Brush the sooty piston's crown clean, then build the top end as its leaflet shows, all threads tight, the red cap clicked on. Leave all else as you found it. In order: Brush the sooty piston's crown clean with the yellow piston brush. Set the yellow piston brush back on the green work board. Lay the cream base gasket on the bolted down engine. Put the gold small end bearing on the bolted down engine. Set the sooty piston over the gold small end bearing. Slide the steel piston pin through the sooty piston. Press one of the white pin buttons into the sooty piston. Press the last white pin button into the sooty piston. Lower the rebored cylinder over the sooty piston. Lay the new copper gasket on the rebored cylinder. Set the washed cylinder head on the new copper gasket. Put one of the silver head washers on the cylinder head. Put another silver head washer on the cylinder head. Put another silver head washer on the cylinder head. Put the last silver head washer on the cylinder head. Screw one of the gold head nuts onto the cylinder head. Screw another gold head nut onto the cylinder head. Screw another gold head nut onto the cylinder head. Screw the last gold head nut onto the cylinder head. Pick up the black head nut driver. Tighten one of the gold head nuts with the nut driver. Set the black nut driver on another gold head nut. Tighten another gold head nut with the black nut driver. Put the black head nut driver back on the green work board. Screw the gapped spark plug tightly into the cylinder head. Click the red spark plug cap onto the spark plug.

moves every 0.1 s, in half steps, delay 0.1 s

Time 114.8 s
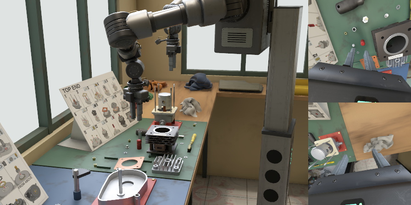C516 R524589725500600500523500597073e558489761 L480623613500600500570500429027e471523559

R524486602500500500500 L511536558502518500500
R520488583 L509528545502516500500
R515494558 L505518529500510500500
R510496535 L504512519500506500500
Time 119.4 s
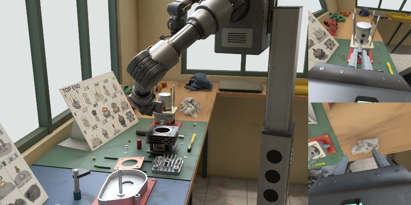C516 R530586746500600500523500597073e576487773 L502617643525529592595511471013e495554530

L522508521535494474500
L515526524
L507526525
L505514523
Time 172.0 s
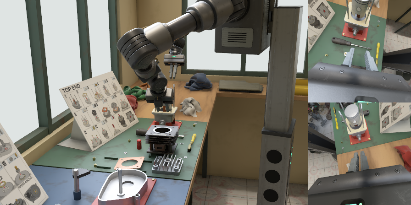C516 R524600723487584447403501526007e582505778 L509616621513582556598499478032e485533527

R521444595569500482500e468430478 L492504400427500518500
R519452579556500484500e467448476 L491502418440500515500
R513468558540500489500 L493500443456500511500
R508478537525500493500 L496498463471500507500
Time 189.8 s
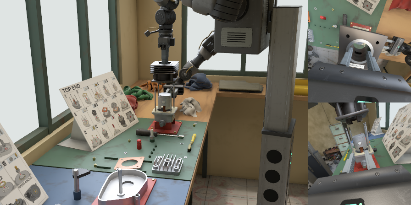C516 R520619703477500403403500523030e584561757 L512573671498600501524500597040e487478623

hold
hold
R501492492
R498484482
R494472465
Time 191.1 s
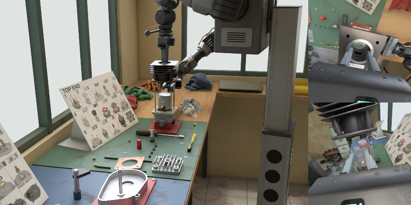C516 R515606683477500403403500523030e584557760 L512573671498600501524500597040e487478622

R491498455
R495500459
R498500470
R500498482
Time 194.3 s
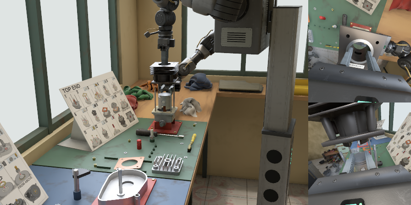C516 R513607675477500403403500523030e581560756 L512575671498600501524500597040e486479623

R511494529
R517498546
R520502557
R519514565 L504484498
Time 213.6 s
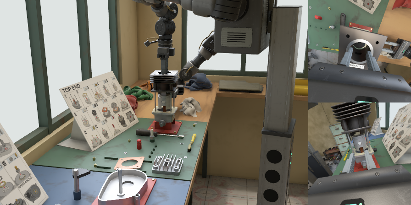C516 R520619703477500403403500523030e584561757 L512585672498600501524500597041e486487625

hold
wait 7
L504484498
L504486498
L504488498
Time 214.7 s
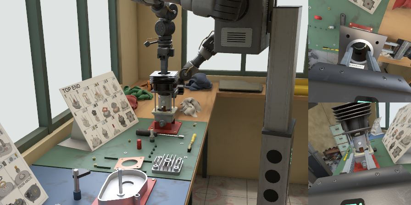C516 R520619703477500403403500523030e584561757 L512586672498600500524500597041e486488625

L502490498
L502492498
L502494498
L504494498
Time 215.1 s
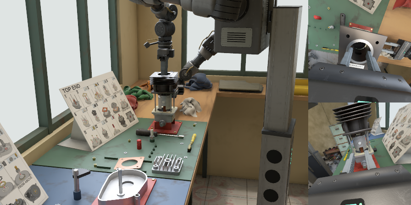C516 R520619703477500403403500523030e584561757 L511587672498600500524500597041e486489625

L504494498
L504494498
L504494498
L504494498
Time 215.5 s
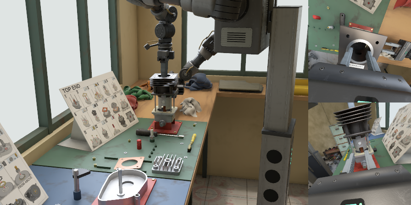C516 R520619703477500403403500523030e584561757 L511589672498600501524500597041e485490626

L506492499
L506494499
L506494501
L506496501
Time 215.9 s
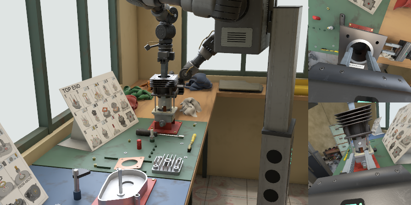C516 R520619703477500403403500523030e584561757 L512590672497600501524500597041e486491626

L504492500
L502494498500500500500
hold
L504490498
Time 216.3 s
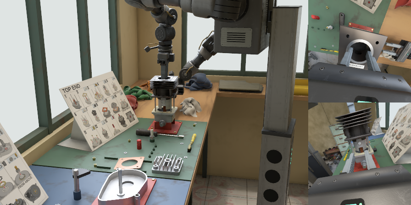C516 R520619703477500403403500523030e584561757 L512592672497600500524500597041e486492626

hold
hold
hold
hold
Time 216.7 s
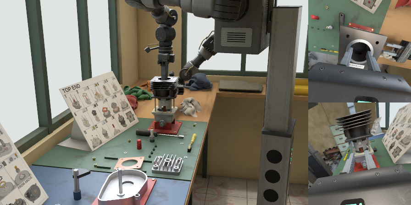C516 R520619703477500403403500523030e584561757 L512593672497600500524500597041e486493627

L504490498500500498500
L504498498
L504510498
L506514499
L506518499
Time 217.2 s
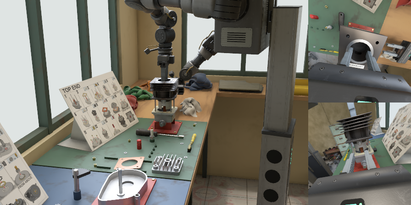C516 R520619703477500403403500523030e584561757 L512595672498600500524500597041e486495627

L506516499
L506518499
L506516499
L506512499
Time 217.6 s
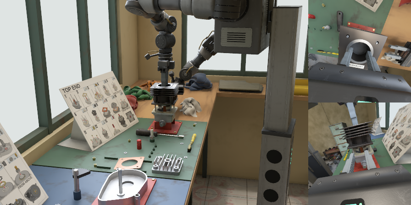C516 R520619703477500403403500523030e584561757 L512601672498600500524500597041e486500628

L506506497
L506496499
hold
hold
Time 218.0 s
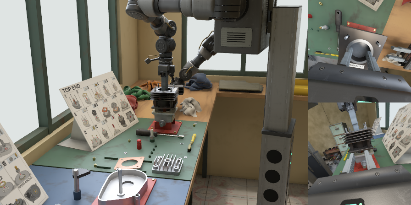C516 R520619703477500403403500523030e584561757 L512606672498600500524500597041e486504628

hold
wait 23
L506482499502500500500
L506480497502500504500
L506482497504500504500
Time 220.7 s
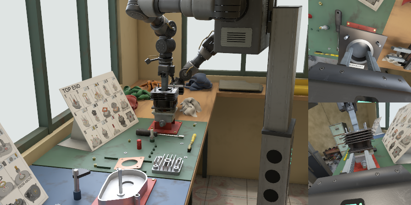C516 R520619703477500403403500523030e584561757 L512606672497600501524500597041e486504628

L506486497502500504500
L504494496
L504498498
L504498498
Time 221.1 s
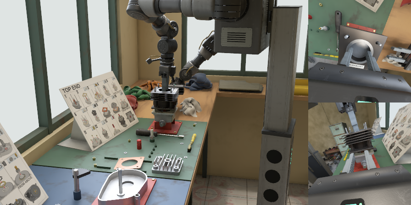C516 R520619703477500403403500523030e584561757 L512607672494600501524500597041e487504629

L504498498
L504500498
hold
hold
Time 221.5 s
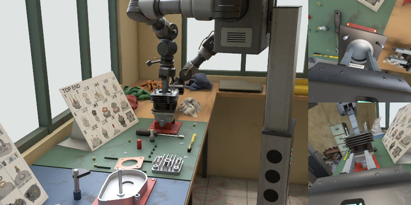C516 R520619703477500403403500523030e584561757 L512609671495600501524500597041e487506629

L504482498
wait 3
L504482498500500500490
hold
hold
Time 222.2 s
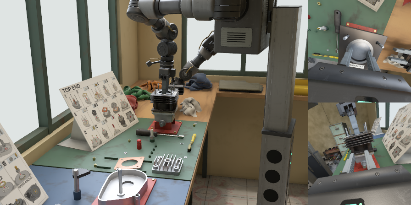C516 R520619703477500403403500523030e584561757 L512609671495600501524500597040e487506629

hold
L500504498
hold
hold
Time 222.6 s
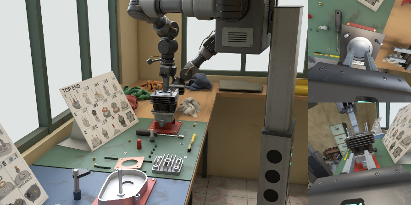C516 R520619703477500403403500523030e584561757 L513607671495600501524500597031e487505629

hold
hold
hold
R500496504504500498500 L500490500
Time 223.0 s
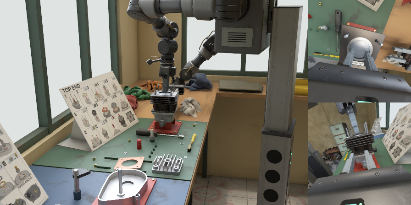C516 R520619703477500403403500523030e584561757 L513607671495600501524500597031e487505629

R501494508508500497500 L500478500
R502486516519500496500 L502458500
R506480521527500493500 L503444494
R508472533539500491500 L498446480500492498500
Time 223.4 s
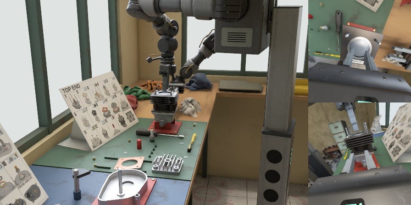C516 R520618705477508403403500523030e585554763 L513603671495600501524500597031e486500628

R511468542548500487500 L491464459500482496500
R512460552558500485500 L478498427500468496500
R513456558565500481500 L471526406498458496500
R515450562569500482500 L466544391498450496500
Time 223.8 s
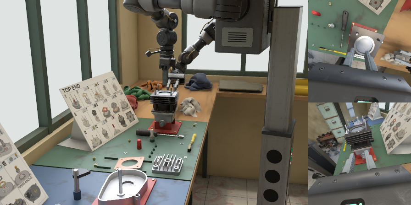C516 R522613712478534409403501524030e587538772 L512597665496600501514499599031e482498622

R517450564571500482500 L466546391499450494500e455536406
R518448569571500482500 L469548390499450494500e460536399
R518446573571500480500 L468548392498450496500e464534395
R518446573569500480500 L468548392498450496500
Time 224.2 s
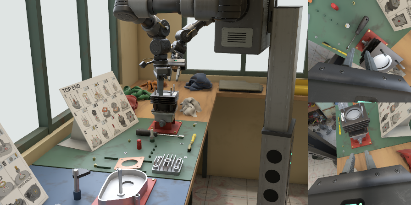C516 R525602726484576437403501525030e588509779 L505607642500600500478500598031e472507599

R516446570569500482500 L466548391498450496500
R514446566564500483500 L466548391498450496500
R513450558558500485500 L468548392498450496500
R510456550550500486500 L467548389496450496500e500530379
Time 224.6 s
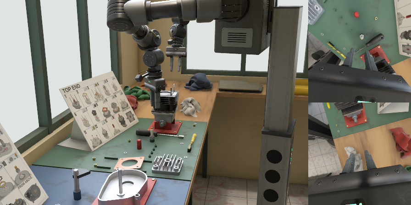C516 R528594737492595470403500526030e584496778 L500614625502600499452502587031e469512583

R507466541540502489500 L469546390496450498500e506524380
R505476527527502493500 L468546394496450498500e513522387
R504486519517500494500 L468548394496450498500e524534382
R503492508508500497500 L466548393495450495500e532538381
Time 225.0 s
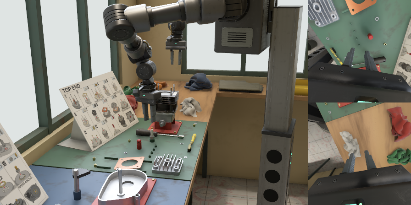C516 R530587745498600496404499527030e577486773 L494624604505600498426505567031e470518560

R500496504504500498500 L468546392495450495500e535528391
L468546394496452498500
L469544400496454498500
L474538412496460498500
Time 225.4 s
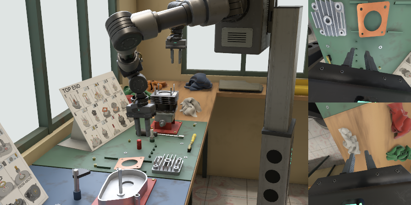C516 R530586746500600500404499527030e576485772 L488633584509600497409509540031e476523540

L478530427496466498500
L486520450498476500500
L490514469498484500500
L496506485
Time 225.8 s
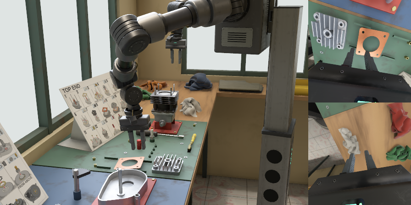C516 R530586746500600500404500527030e575485772 L483639570511599497402511517031e481525529

hold
hold
hold
hold
hold
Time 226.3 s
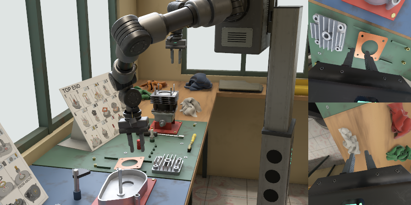C516 R530586746500600500404500527030e575485772 L483640568511599497402511514031e482525528

R498502500
hold
hold
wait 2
L502508500500500500496
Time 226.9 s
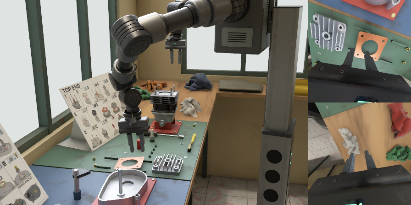C516 R530586746500600500404500527030e575485772 L483640568511599497402511514031e482525528

L504518500
L506534499
L506542499
L506544499
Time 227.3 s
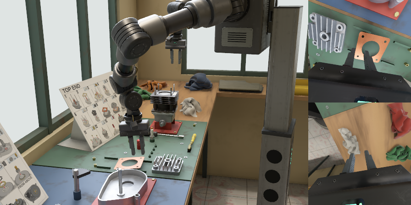C516 R530586746500600500404500527030e575485772 L483644568511599497402511514027e482527529

L506538501500498500500
L504528500
R500500500 L502520498e499510510
L502512498
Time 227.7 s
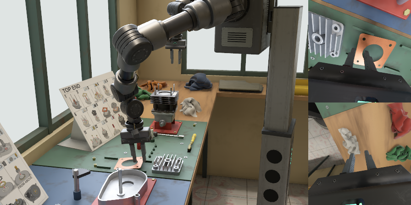C516 R530586746500600500404500527030e575485772 L484651568511599497402512513027e482533532

L502508498
L500506500
hold
L500500502
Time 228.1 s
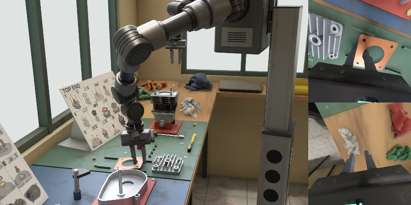C516 R530586746500600500404500527030e575485772 L484652567511599497402512513027e482533533

L502498502500500500493
hold
hold
hold
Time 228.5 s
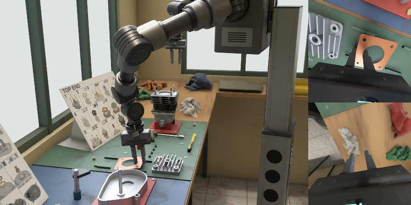C516 R530586746500600500404500527030e575485772 L485652568511599497402512513021e482533533

L500500498500500500497
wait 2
L500500500
L500498500
L500490500
L500478502
L500464516
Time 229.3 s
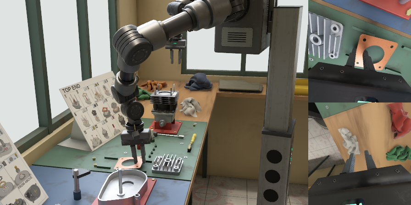C516 R529586746500600500404500527030e575485772 L485651567511599497402512514021e482533533

L500452536500502502500
L502446565
L501442593502502502500e470478553
L501442611502502502500e465480572
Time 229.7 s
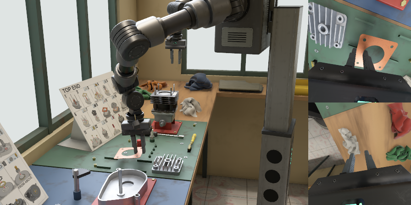C516 R530586746500600500404500527030e575485772 L485641578510599498402510514021e479528536

L501442613500502504500e466482581
L501442613500502504500e467478589
L503442613502502504500
L503442613
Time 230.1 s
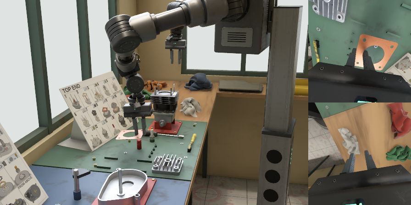C516 R529586746500600500404500527030e575485772 L485632597508600498402508516021e474526548

L503442613502504502500
L503442613500504502500
L501442615500502504500
L503442615500502504500e495466610
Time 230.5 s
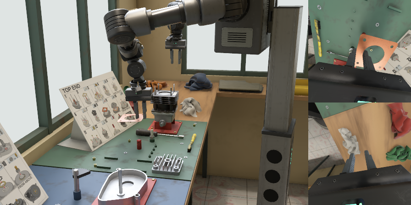C516 R529586746500600500404500527030e575485772 L485619621506600498402506518021e470520571

L501442613502502504500e500462603
L503442615502502504500e506460603
L503444615502502504500e512466600
L502448617e520464605
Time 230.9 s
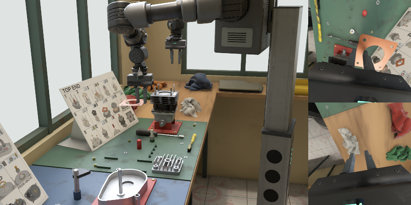C516 R530586746500600500404500527030e575485772 L485610639504600498402504519021e470514585

L502450619502504504500e526468604
L502454617e532458608
L503456615502504504500e540454605
L500462601502502504500e540460591
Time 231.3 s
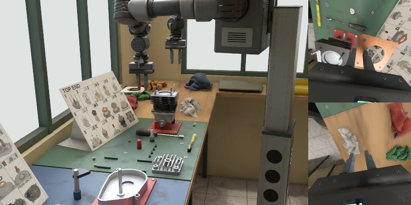C516 R530586746500600500404500527030e575485772 L485600664501600499402502521021e476505610

L502468585e536472575
L501480557
L500486534502500502500
L498494516
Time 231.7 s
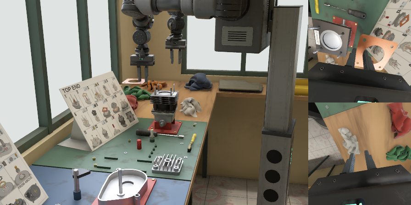C516 R530586746500600500404500527030e575485772 L486596676500600499402500521021e481502620

hold
hold
hold
L510500497
L523500495
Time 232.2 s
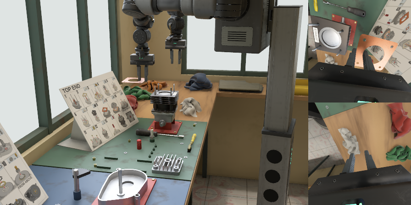C516 R530586746500600500404500527030e575485772 L485595678499600500402500521021e482502622

L544502489
Re500500498 L564502485e504492504
L585502480e507482509
L595502477498500500500
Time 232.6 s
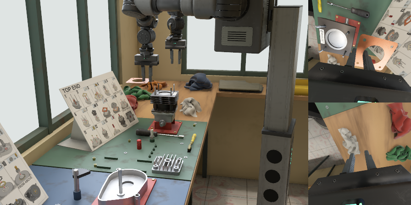C516 R529586746500600500404500527030e575485772 L494596676499600500402499521021e482500622

L604502476
L601504478
L589504478
L575504483
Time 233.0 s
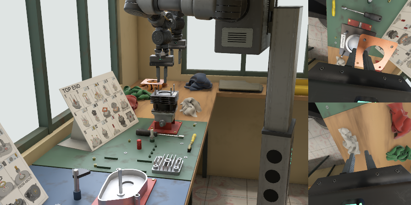C516 R530586746500600500404500527030e575485772 L511596672499600499402499521021e484501625

L552510488
L531516492
L515516496
L504514498
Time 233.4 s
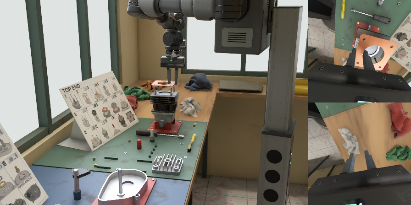C516 R530586746500600500404500527030e575485772 L522598669499600499402499521021e486504628

L500512500
L498512500
L500510500
L500508500
